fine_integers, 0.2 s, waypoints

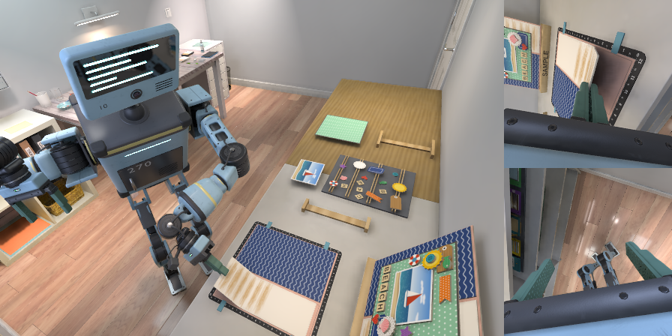R 302 -338 246, 22 13 -97, -48 -85 -22, 110. L 650 25 62, 71 40 -57, -50 -28 -82, 2. Base. Camera 1102 -103 819, -67 38 -63, 54 84 -7
30190,-33828,24579,-28473,7722,-2618,11000,65020,2450,6190,-19393,11289,-5933,157,0,0,0

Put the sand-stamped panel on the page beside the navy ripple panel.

30214,-33841,24581,-28474,7722,-2616,11000,64972,2459,6236,-19408,11304,-5907,0,0,1,1
